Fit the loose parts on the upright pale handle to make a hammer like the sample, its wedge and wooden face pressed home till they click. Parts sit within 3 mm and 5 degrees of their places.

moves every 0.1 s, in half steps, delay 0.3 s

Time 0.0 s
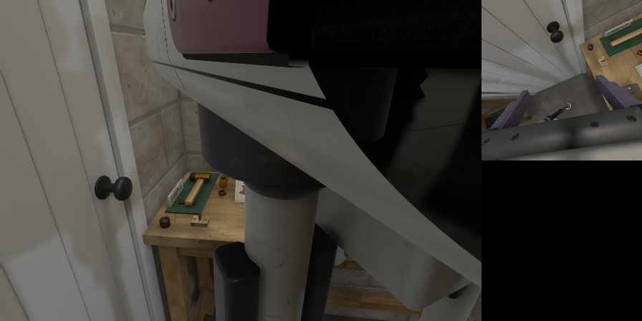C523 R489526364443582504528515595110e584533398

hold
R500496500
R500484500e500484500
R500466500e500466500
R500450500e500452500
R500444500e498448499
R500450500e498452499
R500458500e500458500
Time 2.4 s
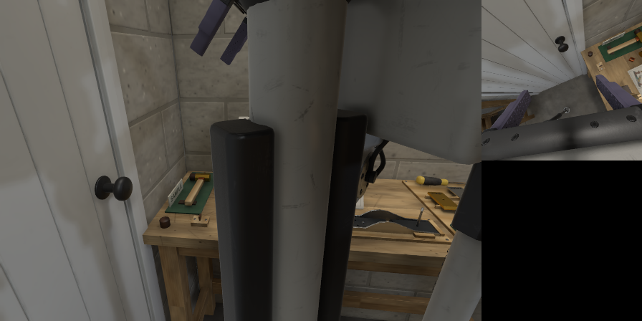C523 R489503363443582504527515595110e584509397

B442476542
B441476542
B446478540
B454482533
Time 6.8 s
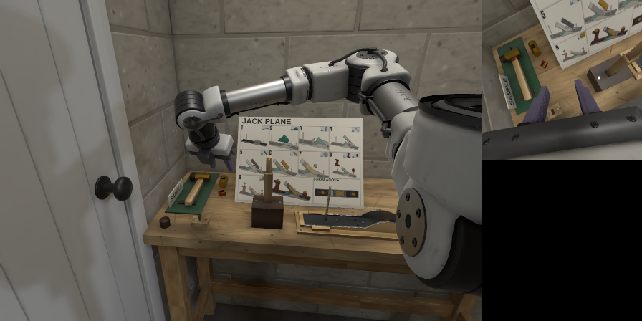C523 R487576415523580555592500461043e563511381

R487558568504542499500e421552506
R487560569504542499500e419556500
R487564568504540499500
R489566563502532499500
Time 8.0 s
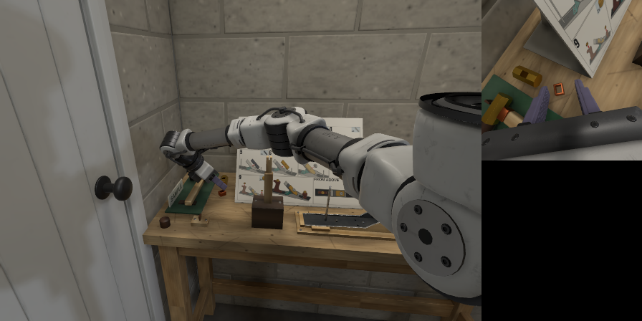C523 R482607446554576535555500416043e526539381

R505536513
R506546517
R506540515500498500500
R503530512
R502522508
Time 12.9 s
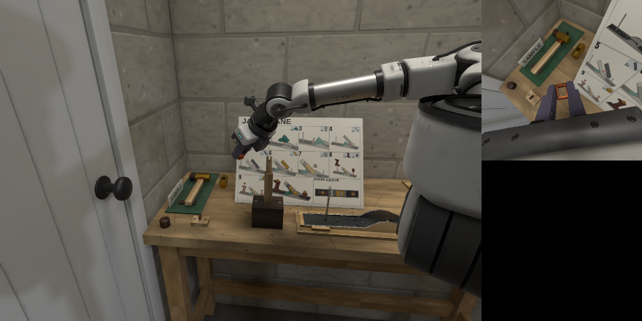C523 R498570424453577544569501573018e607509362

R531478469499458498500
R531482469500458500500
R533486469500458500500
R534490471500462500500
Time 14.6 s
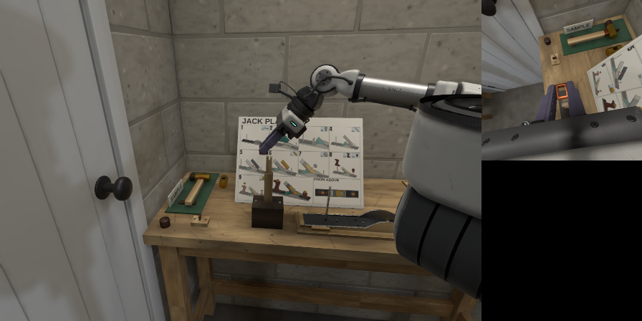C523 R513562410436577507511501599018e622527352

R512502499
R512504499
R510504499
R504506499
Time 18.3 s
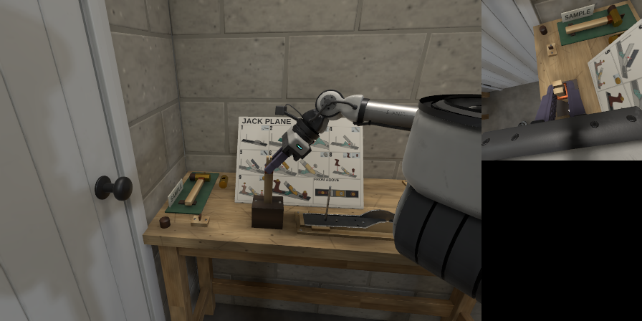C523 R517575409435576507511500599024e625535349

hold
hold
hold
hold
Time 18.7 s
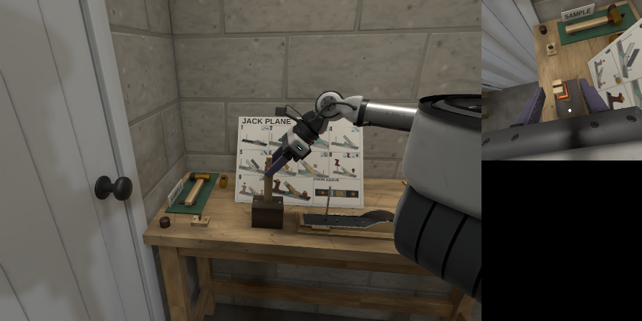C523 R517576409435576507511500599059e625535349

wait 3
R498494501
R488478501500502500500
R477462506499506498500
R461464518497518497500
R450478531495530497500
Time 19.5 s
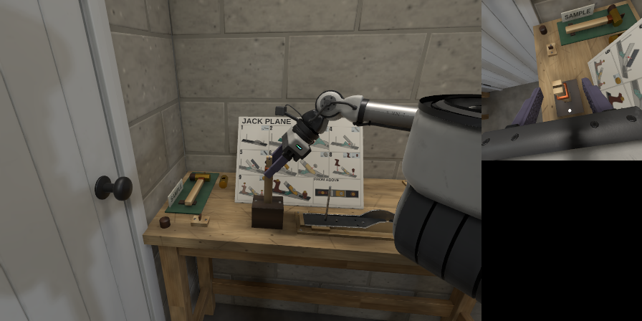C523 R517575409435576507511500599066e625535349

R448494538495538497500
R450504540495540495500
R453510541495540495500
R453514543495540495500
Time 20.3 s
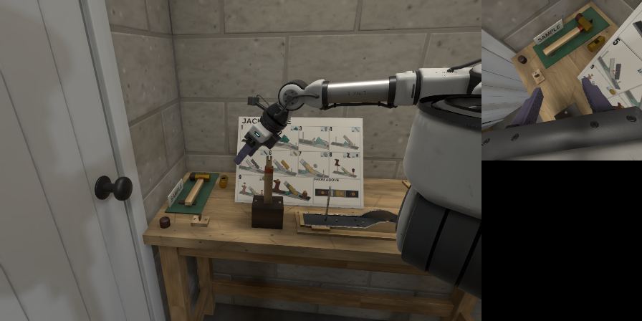C523 R500572422448581526551505586066e610516361

R454528553493540496500
R456530553495540495500
R456530555495540495500
R459532556495540495500
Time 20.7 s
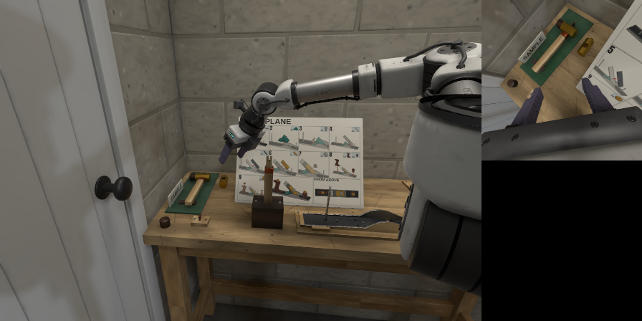C523 R490577432459584535572506569066e595510370

R461536558495540495500
R463538557495540495500
R469540558495540495500
R476540558495540495500
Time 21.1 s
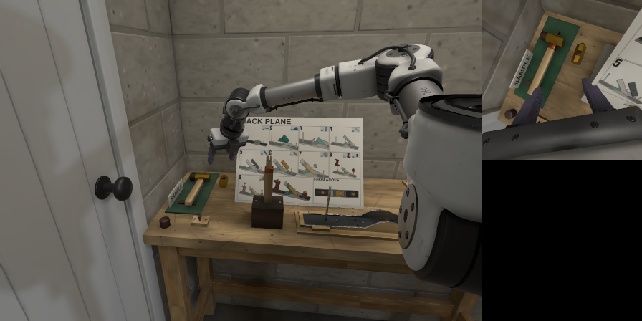C523 R481584444475587542590505543066e573511380

R486542559493540496500
R492542558493540496500
R498544554495536495500
R499542546497528495500
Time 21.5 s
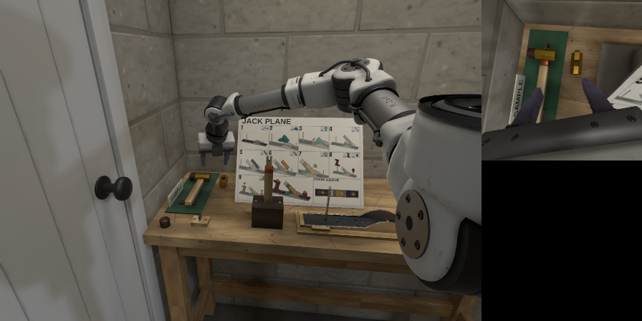C523 R475592456490590543599503517066e555518384

R505538534497516497500
R506530523
R505518511
R501506504
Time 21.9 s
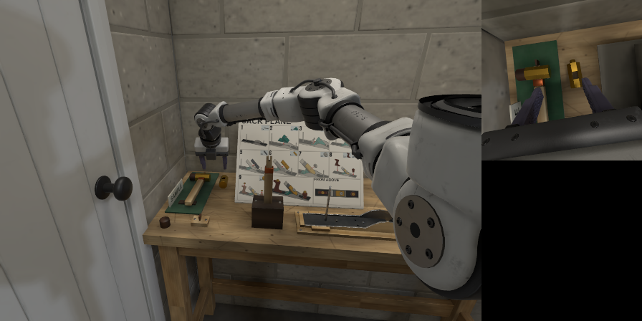C523 R475601465501592540600500497066e541527384

R500500500502500499500
hold
hold
R502502501500500500494
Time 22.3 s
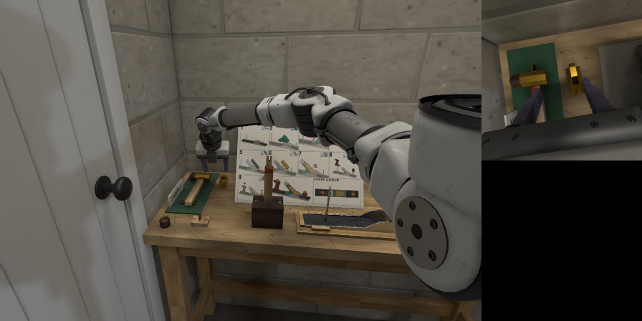C523 R475603467502592540600500496066e540529384

R515518509501500502500
R527538516
R529552515
R517552508
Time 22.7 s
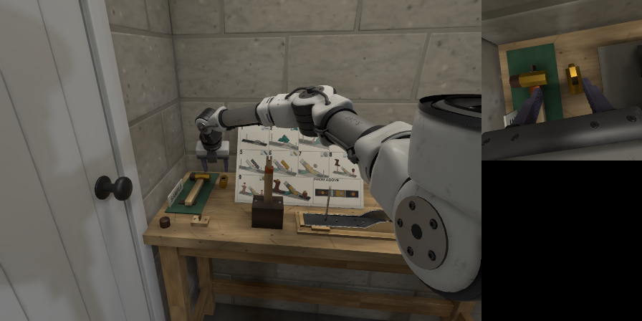C523 R476604467502591541600500496065e541529385

R507542502
R504530501
R502516499
hold
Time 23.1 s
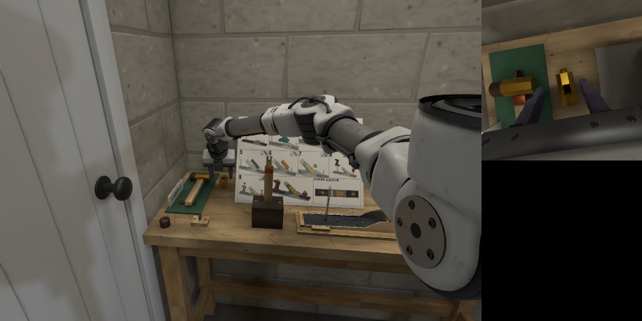C523 R480614469501591541600500496060e542535385

hold
hold
R500500500500500500460
R501500502500500500460
R501500502500500500460
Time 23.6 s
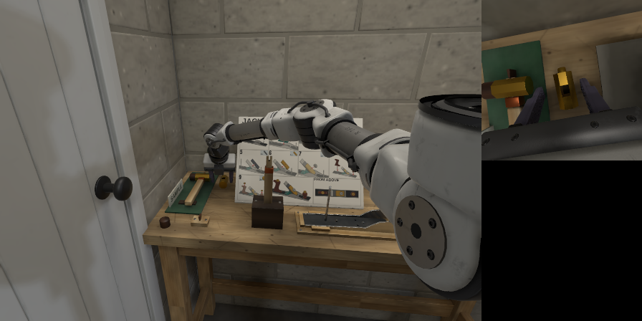C523 R480616469501591541600500496060e542536385

R500500500500500500460
R499500498500500500460
hold
R498496499
R492478494
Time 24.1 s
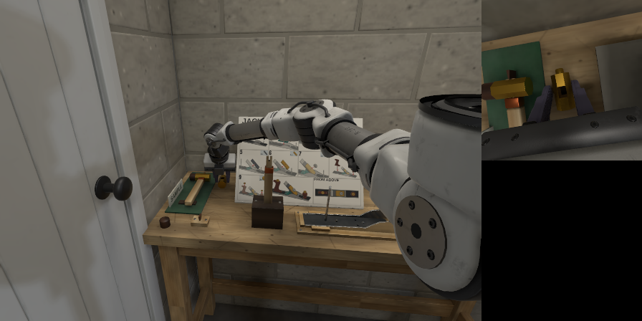C523 R481616469501591541600500496030e542536385

R485456483500502500500
R484430469500512500500
R484418455500526500500
R489424449500536500500
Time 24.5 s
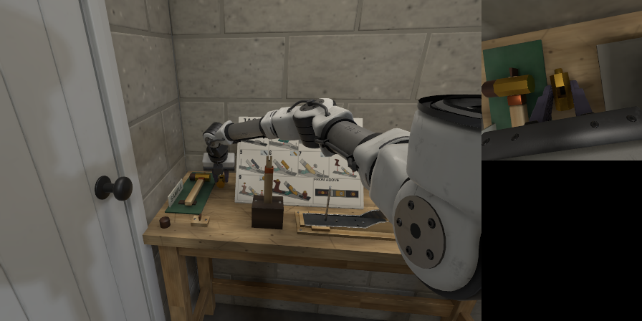C523 R479612468502591541600500496030e542533385

R495438450501540502500
R502450452500540500500
R509452454500542500500
R513452453500542500500
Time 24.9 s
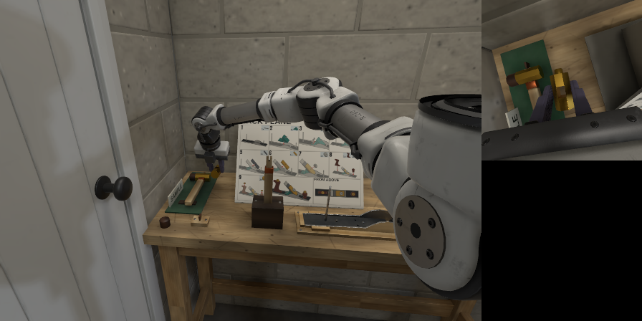C523 R477600460509591540598500478030e543525384

R517452452501542502500
R521454453500542500500
R525456454500542500500
R530458455498542501500
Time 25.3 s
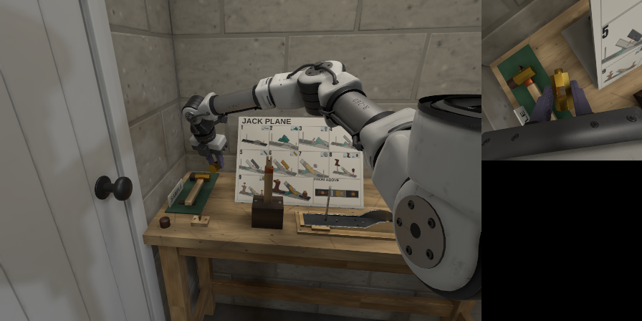C523 R480589450521591536586501449030e543515383

R534456456500542500500
R538458457500542500500
R538458457500542500500
R541462458498542501500
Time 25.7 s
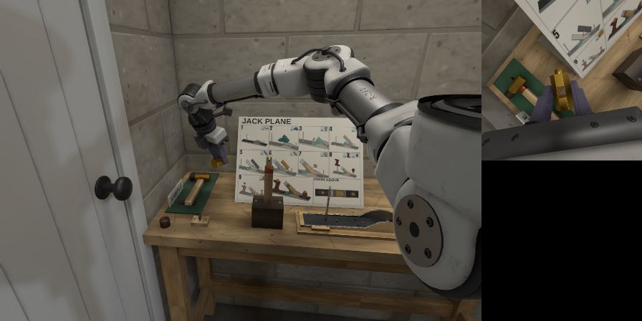C523 R485581441530591529568501427030e545509381

R545462459500542500500e532486496
R546464461500542500500e536492497
R546464461500542500500
R546464463500542500500
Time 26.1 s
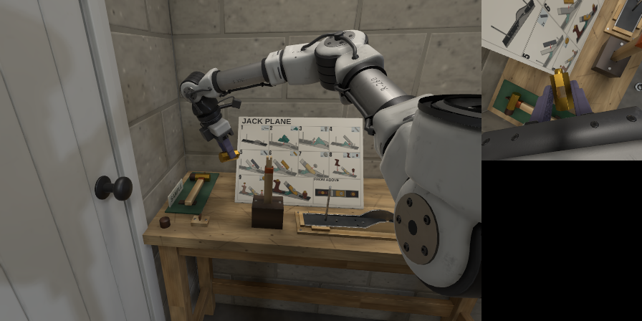C523 R494573433537591519544501410030e550503379

R546464461500540500500
R546464461498540501500
R544466462498540501500
R542470462500538500500
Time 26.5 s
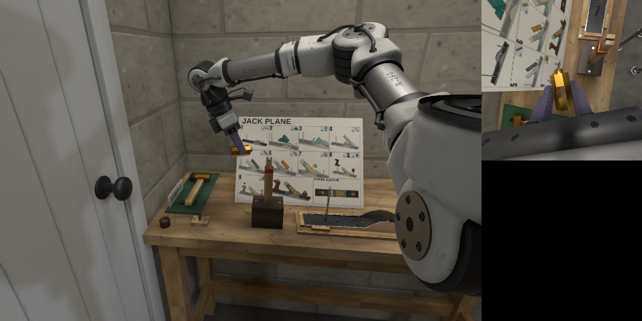C523 R503566425541591509518501402030e558500378

R538474463500532500500
R535484466500520500500
R528494474
R514500484
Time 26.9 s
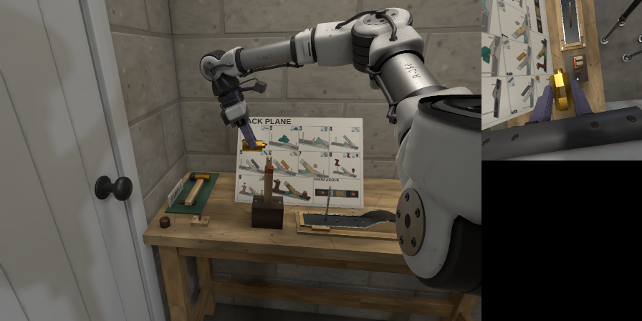C523 R511560418542591498492501400030e565495375

hold
hold
hold
hold
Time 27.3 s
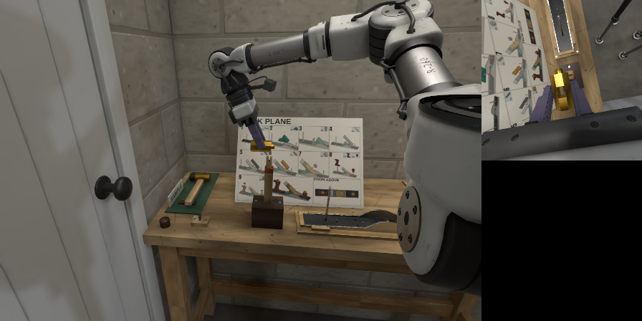C523 R515560414542591497489501401030e569493373

R501498498
R505500495
R508500492
R510498491
R508498492501500498500
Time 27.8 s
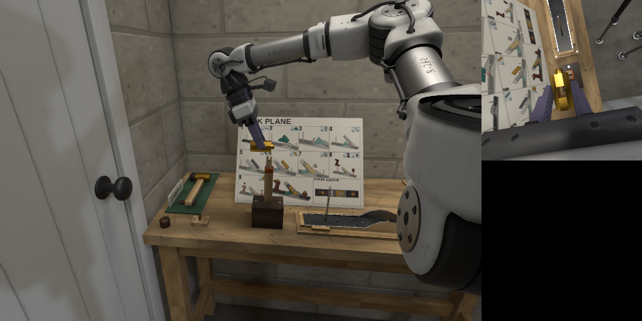C523 R515560414542591497489501401030e569493373

R508500492
R508500492
R510500491
R510500491
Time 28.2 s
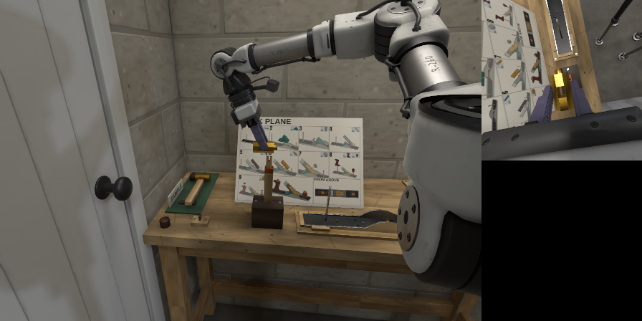C523 R517560412543590497489502401030e571492372

R508500492502500499500
R508498492e512504499
R508498492e515508500
R508500492499500498500e513510503
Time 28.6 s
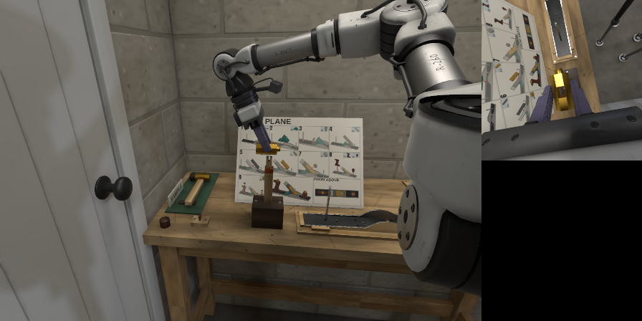C523 R519560410542590498489503401030e573491371

R505502495e508514506
R501506498e508516506
R500508500
R500510500
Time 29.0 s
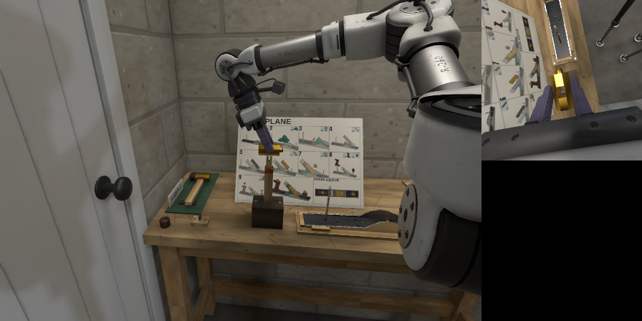C523 R520561409543590498489503401030e575493371

R500510500
R500510500
R498510501
R500510500
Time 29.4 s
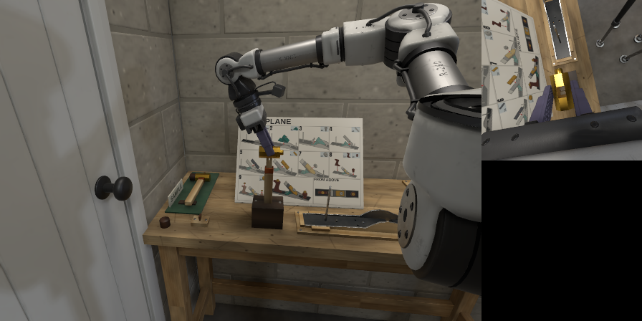C523 R521563409543590498489503401030e576495372

R500512500
R500512500
R500512500
R500510500
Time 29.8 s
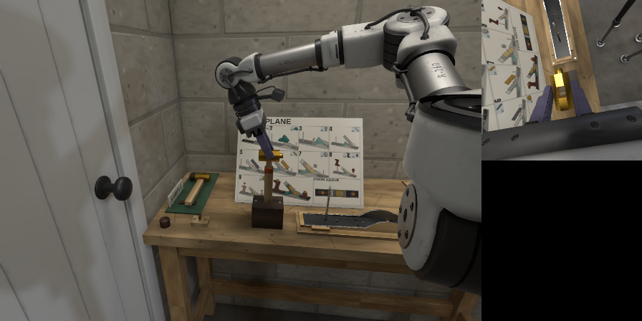C523 R521565409543590498489503401030e576496373

R500510500
R500510500
R500510500
R500508500
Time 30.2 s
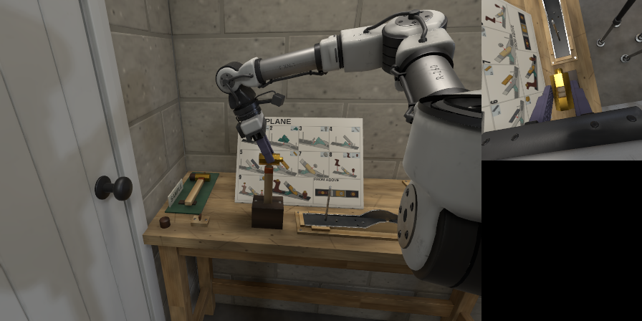C523 R521568409543590498489503401030e576497373

hold
hold
R500502500500500500520
hold
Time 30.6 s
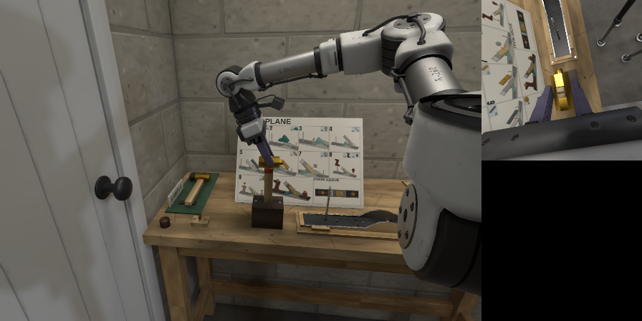C523 R520570409543590498489503401030e576498374

hold
hold
R499498498
R491484498
R482464501500498500500
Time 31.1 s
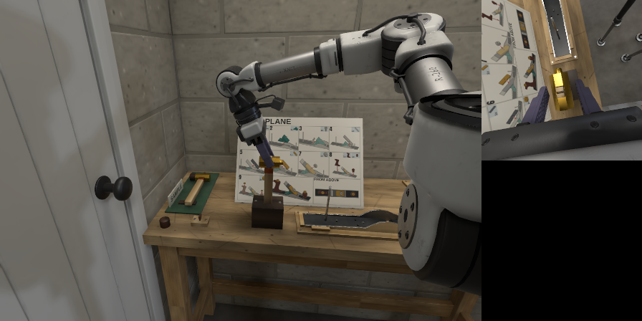C523 R520570409543590498489503401050e576498374

R463450501502490499500
R450448498503480497500
R445472494504472493500
R451502494504466493500
